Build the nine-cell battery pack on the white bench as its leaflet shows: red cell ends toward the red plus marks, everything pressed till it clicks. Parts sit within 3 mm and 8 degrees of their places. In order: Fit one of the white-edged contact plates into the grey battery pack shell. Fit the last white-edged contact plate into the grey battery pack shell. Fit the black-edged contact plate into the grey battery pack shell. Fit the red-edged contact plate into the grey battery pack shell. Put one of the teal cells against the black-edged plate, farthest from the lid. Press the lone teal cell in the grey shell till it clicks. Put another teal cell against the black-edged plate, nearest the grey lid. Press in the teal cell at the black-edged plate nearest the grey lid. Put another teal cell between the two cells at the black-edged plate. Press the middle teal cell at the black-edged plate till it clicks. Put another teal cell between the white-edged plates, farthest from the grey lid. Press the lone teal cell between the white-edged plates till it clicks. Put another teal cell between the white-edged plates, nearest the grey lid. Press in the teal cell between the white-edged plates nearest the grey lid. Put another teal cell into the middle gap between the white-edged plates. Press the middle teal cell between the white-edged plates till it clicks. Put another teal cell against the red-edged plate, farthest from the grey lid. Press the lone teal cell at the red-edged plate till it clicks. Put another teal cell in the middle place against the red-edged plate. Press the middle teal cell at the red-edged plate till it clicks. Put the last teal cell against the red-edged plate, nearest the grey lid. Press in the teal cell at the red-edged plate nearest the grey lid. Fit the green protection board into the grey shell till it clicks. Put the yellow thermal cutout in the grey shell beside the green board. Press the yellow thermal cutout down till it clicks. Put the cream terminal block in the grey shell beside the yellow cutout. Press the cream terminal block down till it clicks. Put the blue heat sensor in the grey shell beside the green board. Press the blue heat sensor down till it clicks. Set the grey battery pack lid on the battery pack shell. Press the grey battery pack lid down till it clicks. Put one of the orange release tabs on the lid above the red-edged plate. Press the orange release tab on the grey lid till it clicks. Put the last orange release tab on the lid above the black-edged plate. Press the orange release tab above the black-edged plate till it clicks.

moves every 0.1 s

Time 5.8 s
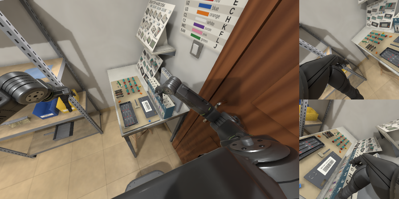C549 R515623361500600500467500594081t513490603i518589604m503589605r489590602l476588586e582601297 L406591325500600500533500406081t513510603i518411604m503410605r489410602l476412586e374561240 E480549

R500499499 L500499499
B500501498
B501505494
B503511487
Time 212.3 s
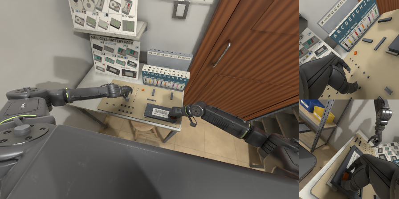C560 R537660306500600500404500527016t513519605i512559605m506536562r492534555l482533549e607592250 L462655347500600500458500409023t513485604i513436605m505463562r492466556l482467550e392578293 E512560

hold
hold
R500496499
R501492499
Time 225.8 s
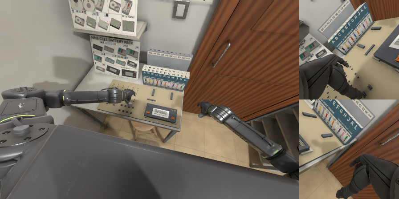C560 R582655316500600500508500600048t513498605i512580605m505536563r492534555l482533550e614590228 L468649336500600500459500409048t513502605i513419605m506463563r492466555l482468550e391577292 E512560

hold
hold
hold
hold
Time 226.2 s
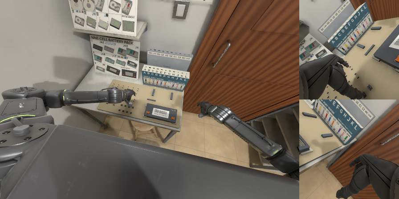C560 R582655316500600500508500600048t513498605i512580605m505536563r492534555l482533550e614590228 L468649336500600500459500409048t513502605i513419605m506463563r492466555l482468550e391577292 E512560

hold
hold
hold
hold
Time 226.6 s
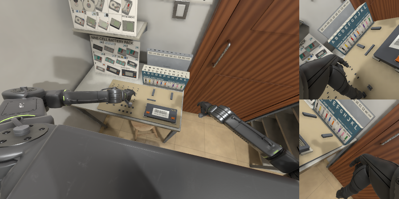C560 R582655316500600500508500600048t513498605i512580605m505536563r492534555l482533550e614590228 L468649336500600500459500409048t513502605i513419605m506463563r492466555l482468550e391577292 E512560

done
